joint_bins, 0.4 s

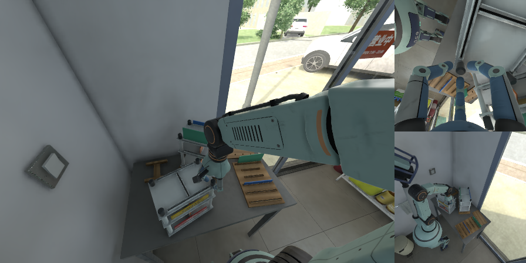R joints -8 -11 132 -1 52 13, 284 41 272, 0 1 -100, 100 -8 0, 33, tips 0 -24 146, 21 12 146, -21 12 147. Torso joints 286. Base. Camera 52 183 747, 72 -24 -65, -31 -95 0

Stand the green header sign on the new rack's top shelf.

156 125 101 132 158 97 60 128 128 128 128 128 128 128 128 128 128 128 128 128
